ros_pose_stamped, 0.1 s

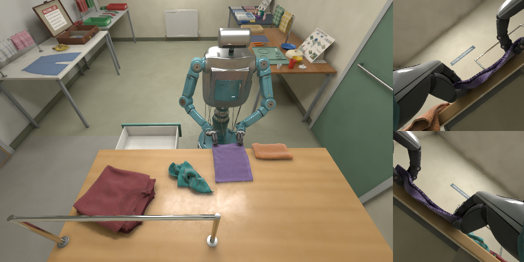R 544 -111 810, 93 16 -34, 34 6 94, 3, tips 15 38 123, 20 55 125, 4 57 125. L 544 54 810, 92 -16 -34, -34 6 -94, 3, tips 16 -38 123, 21 -56 125, 4 -56 124. Base. Camera 1354 -244 1793, -70 0 -72, 0 100 -1
right_pose: {position: {x: 0.5436, y: -0.1111, z: 0.8100}, orientation: {x: 0.526, y: 0.627, z: 0.439, w: 0.369}}
right_gripper: {position: 0.0028}
right_thumb: {thumb_x: 0.0149, thumb_y: 0.0384, thumb_z: 0.1232}
right_index: {index_x: 0.0203, index_y: 0.0555, index_z: 0.1249}
right_middle: {middle_x: 0.0040, middle_y: 0.0569, middle_z: 0.1246}
left_pose: {position: {x: 0.5439, y: 0.0541, z: 0.8104}, orientation: {x: -0.527, y: 0.628, z: -0.439, w: 0.368}}
left_gripper: {position: 0.0027}
left_thumb: {thumb_x: 0.0157, thumb_y: -0.0383, thumb_z: 0.1233}
left_index: {index_x: 0.0206, index_y: -0.0560, index_z: 0.1249}
left_middle: {middle_x: 0.0043, middle_y: -0.0561, middle_z: 0.1242}
base: {forward: 0.0000, left: 0.0000, turn_left: 0.000}

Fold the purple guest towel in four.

right_pose: {position: {x: 0.5466, y: -0.1117, z: 0.8223}, orientation: {x: 0.534, y: 0.633, z: 0.429, w: 0.362}}
right_gripper: {position: 0.0000}
right_thumb: {thumb_x: 0.0169, thumb_y: 0.0554, thumb_z: 0.1173}
right_index: {index_x: 0.0207, index_y: 0.0454, index_z: 0.1207}
right_middle: {middle_x: 0.0044, middle_y: 0.0518, middle_z: 0.1228}
left_pose: {position: {x: 0.5465, y: 0.0541, z: 0.8225}, orientation: {x: -0.532, y: 0.632, z: -0.431, w: 0.363}}
left_gripper: {position: 0.0000}
left_thumb: {thumb_x: 0.0168, thumb_y: -0.0537, thumb_z: 0.1171}
left_index: {index_x: 0.0198, index_y: -0.0447, index_z: 0.1207}
left_middle: {middle_x: 0.0046, middle_y: -0.0520, middle_z: 0.1222}
base: {forward: -0.0001, left: -0.0003, turn_left: 0.000}
